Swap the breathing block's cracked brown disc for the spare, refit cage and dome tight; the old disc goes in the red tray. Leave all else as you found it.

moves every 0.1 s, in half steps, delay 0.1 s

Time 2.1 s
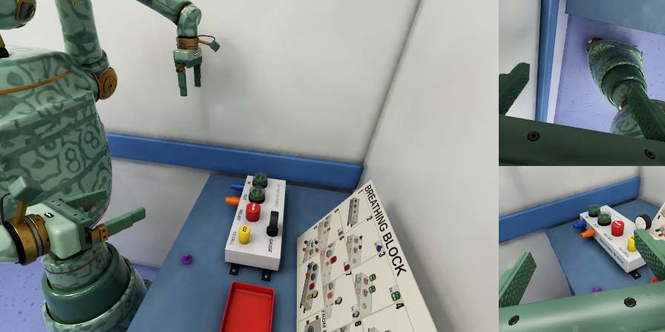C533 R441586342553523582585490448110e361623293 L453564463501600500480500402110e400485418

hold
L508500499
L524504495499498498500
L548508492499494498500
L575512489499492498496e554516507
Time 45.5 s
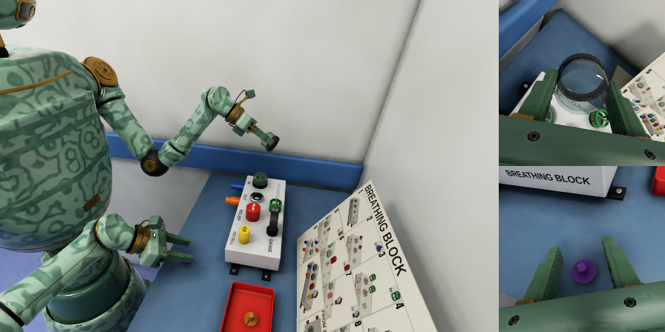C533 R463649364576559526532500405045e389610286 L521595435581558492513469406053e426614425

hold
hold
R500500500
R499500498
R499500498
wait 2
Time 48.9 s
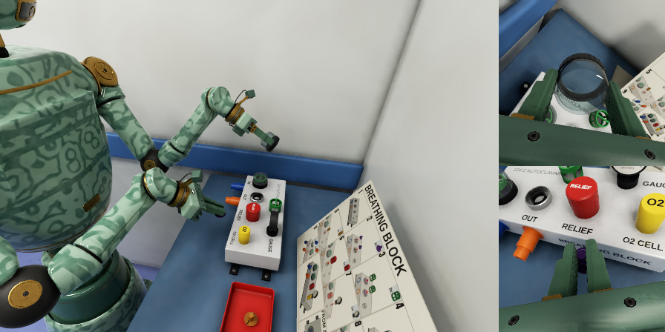C533 R488628391576559526532500405011e416604314 L521595435581558492513469406053e426614425

R569480568
R569504568
R568524566
R561538558
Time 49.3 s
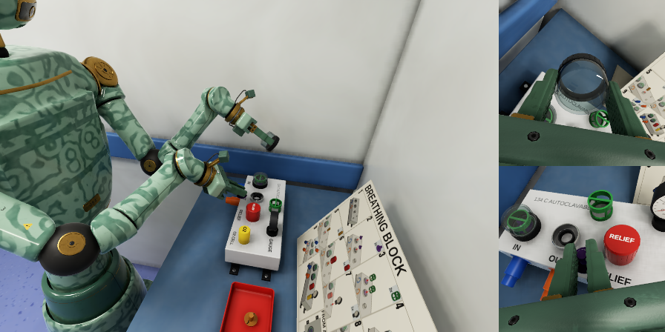C533 R504626406576559526532500405011e424595333 L521595435581558492513469406053e426614425

R544532543
R527522526
R512512510
hold
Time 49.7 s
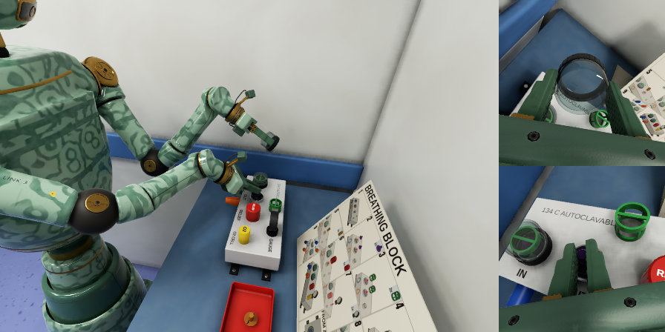C533 R513632414576559526532500405011e425591345 L521595436581558492513469406053e426614425

R499500498
hold
R500502500
R500508500
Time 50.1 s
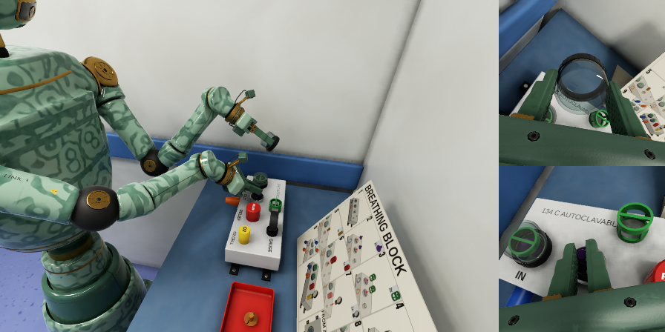C533 R513633414577559526532500405011e425591345 L521595435581558492513469406053e426614425

R500514500
R500516500
R498516501
R498512501
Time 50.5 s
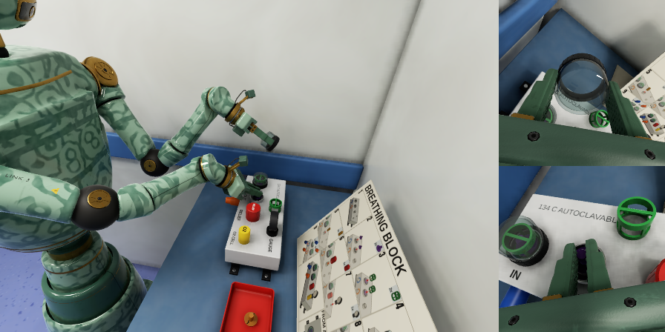C533 R513636414577559526532500405011e424592346 L521595435581558492513469406053e426614425

R500506500500500500540
R500504500500500500540
R500504500500500500533
R502504495500500500500
